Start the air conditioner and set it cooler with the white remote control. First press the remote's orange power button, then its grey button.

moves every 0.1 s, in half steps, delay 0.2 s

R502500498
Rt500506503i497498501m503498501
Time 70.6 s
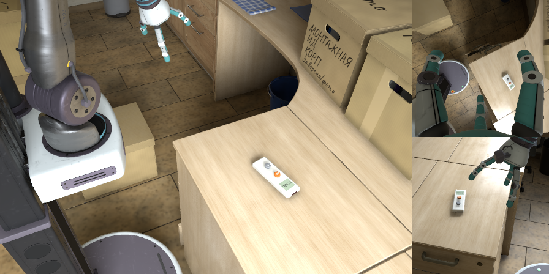C544 R474613461521591536588498453119t500431623i559534623m441534623e438531398

Rt500531508i486492506m514492506
Rt500557506i469482508m531482508
Rt500575491i461477506m539477506
Rt500564479i464479501m536479501
Rt500538482i478487499m522487499
Ri496497500m504497500
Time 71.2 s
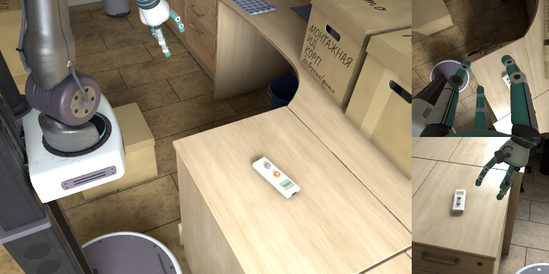C544 R474613461521591535588498453030t500500627i528516632m472516632e438531398

Ri499499499m501499499
Rt500499500i497498493m503498493
Rt500485508i495497479m505497479
Rt500480510i500500465m500500465
Rt500483508i504503469m496503469
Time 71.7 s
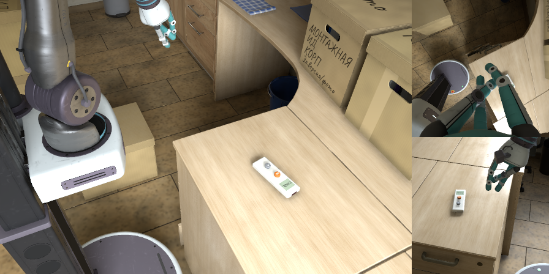C544 R474613461521591536588498453019t500523613i511506627m489506627e438531398

Rt500486507
Rt500492503i502501493m498501493
Rt500494502i502501497m498501497
hold
R509504492500506502500
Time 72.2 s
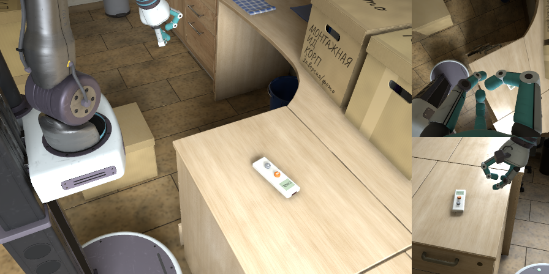C544 R474613461521591536588498453010t500504622i513508593m487508593e438531398

R520510484502514502500
R532520476505522503500
R542526471505530503500
R547530466507534505500
R551532465507536505500
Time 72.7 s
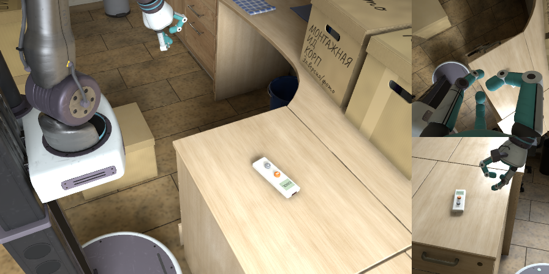C544 R479616458523591535582501442009t500500623i514508591m486508591e440531399

R550532463507536505500
R550532463507534505500
R550532463507534503500
R550532463507536503500
R548534463509536505500
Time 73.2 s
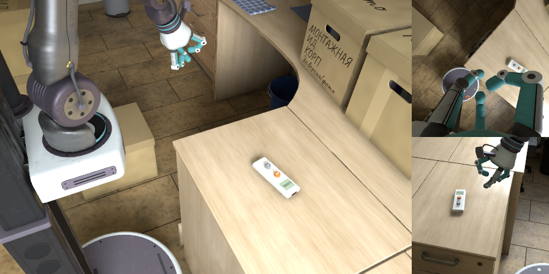C544 R491625450530590531558509419009t500500623i514508591m486508591e447533403

R548534463509536503500
R548534461509534503500
R548534461509534503500
R548536463509536503500
R548536463509536503500
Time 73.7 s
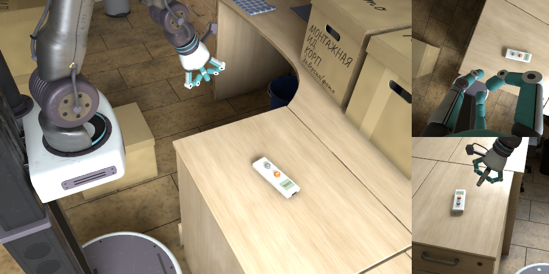C544 R504634441537589527528517406009t500500623i514508591m486508591e457537406

R548538463511534502500
R546538464511534502500
R546538464511534502500
R546540464511534502500
R545540464513534502500
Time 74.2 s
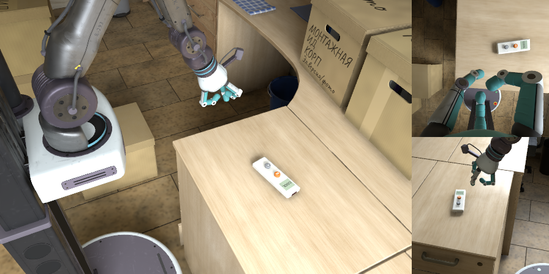C544 R516645433542588522496527404009t500500623i514508591m486508591e470545407

R545540464513534502500
R545542464513534502500
R543544464514534500500
R543544466514534500500
R541544467514534502500
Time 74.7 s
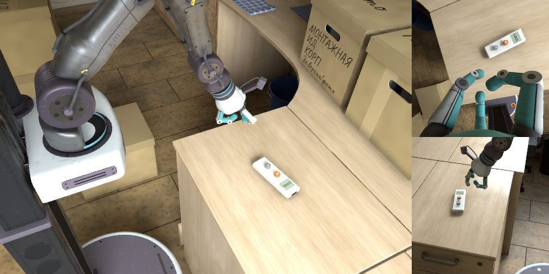C544 R528657424547587518465537414009t500500623i514508591m486508591e483555406

R539544467514534502500
R539546467514532500500
R539548469514532500500
R537548469516532499500
R532542472514530500500
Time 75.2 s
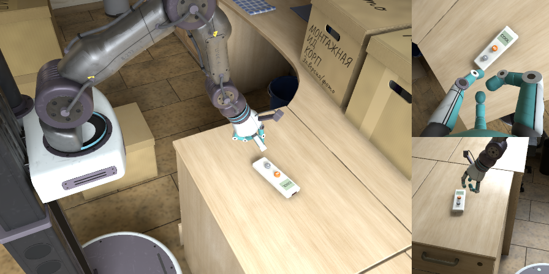C544 R540669416551585514440546434009t500500623i514508591m486508591e494568403

R525534478512522500500
R516522485508514499500
R508512490504508499500
R503506493502504500500
hold
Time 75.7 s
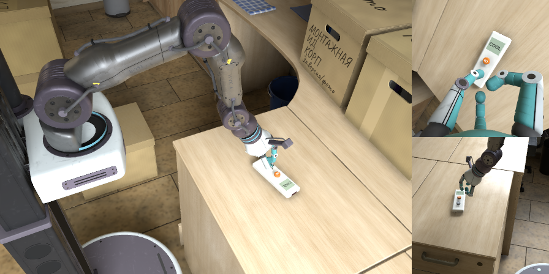C544 R547679411554584511428552454009t500500623i514508591m486508591e499577401

hold
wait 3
R498498498
R497496496
hold
hold
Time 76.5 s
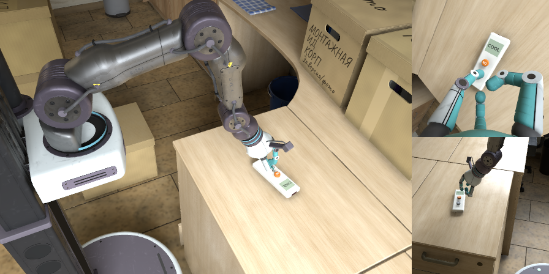C544 R547679411554584511428552455009t500500623i514508591m486508591e499577401

R502502500
R510514500
R518526499500502500500
R520534499
R516538499
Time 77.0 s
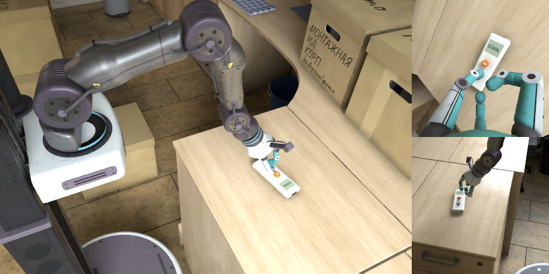C544 R548681411554584511428552455009t500500623i514508591m486508591e500580401

R508534499
R502528498
R500522498
R500518498
R498510498
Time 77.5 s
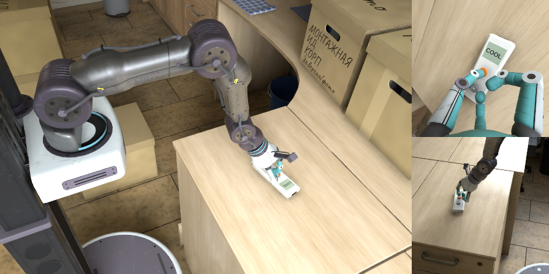C544 R551690411554584511428552455009t500500623i514508591m486508591e502589401

hold
hold
R500490498
R498476500
R488470514500496500500
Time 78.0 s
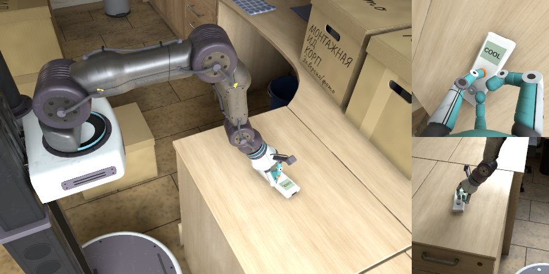C544 R551691411554583511428553455009t500500624i514508591m486508591e502589401

R478474528500492500500
R474492535500490500500
R474510535500490500500
R483520521
R493524507
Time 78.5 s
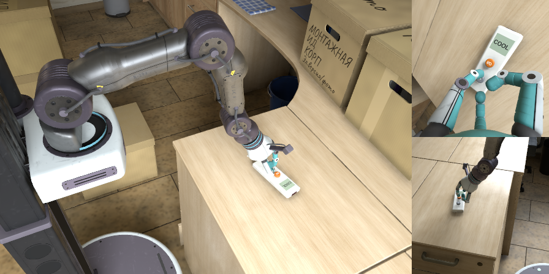C544 R547687417553583514430553451009t500500623i514508591m486508591e500585405

R498522500
R500516500
R500510498
R498508498
hold
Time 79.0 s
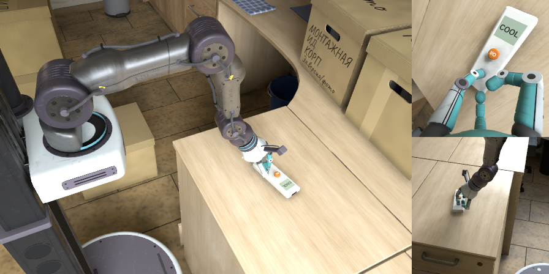C544 R546691419553583515431553450009t500500623i514508591m486508591e501589406

hold
R500486500
R496458499498500502500
R487426496
R478404492500500502500
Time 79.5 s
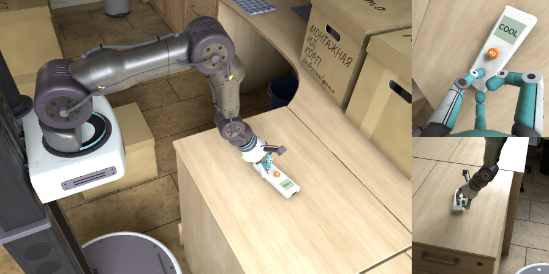C544 R545689419553583515431553450009t500500624i514508591m486508591e500584406

R463398488
R455404485500500502500
R457426485
R465450488
R481474493500500502500
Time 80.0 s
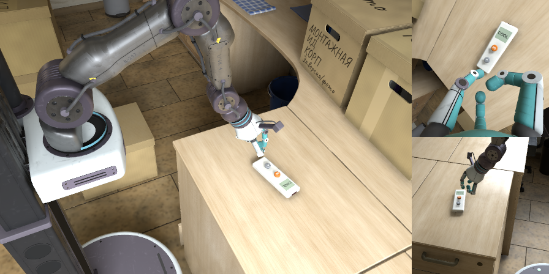C544 R537665417552584515431552450009t500500623i514508591m486508591e489561403

hold
hold
hold
hold
hold
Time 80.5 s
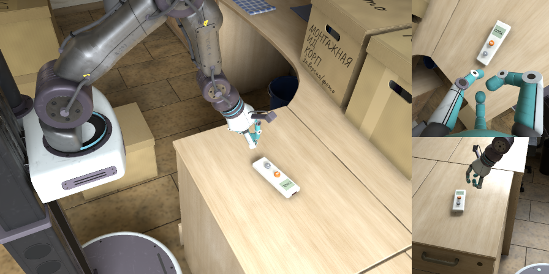C544 R533660416551585514430551450009t500500623i514508591m486508591e487557402

Rt500496501i500500503m500500503
Rt500480506i507504518m493504518
Rt500457506i524514531m476514531
Rt500448501i536521527m464521527
Rt500454495i537521513m463521513
Rt500471493i524514502m476514502
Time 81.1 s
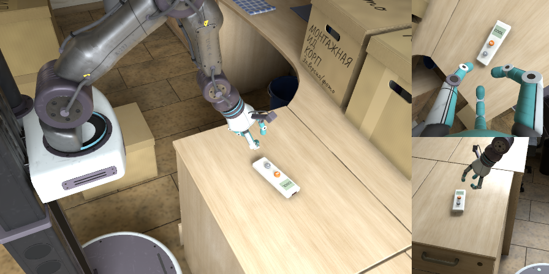C544 R533660416551585514430551450067t500460630i535520621m465520621e487557402

hold
hold
hold
hold
hold
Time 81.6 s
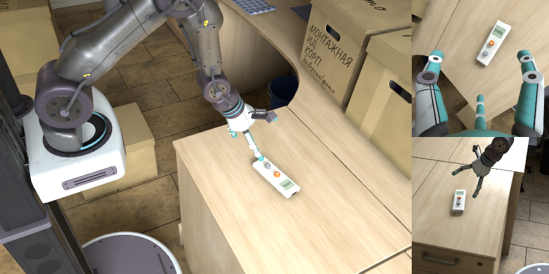C544 R533660416551585514430551450119t500431623i559534623m441534623e487557402

hold
hold
hold
hold
hold
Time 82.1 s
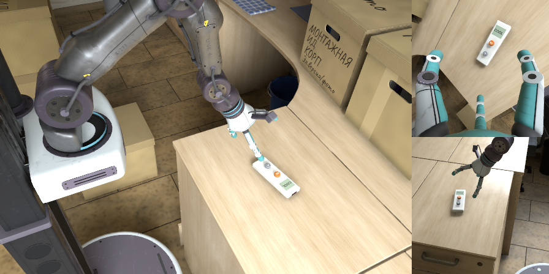C544 R533660416551585514430551450119t500431623i559534623m441534623e487557402

hold
hold
hold
hold
hold
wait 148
done
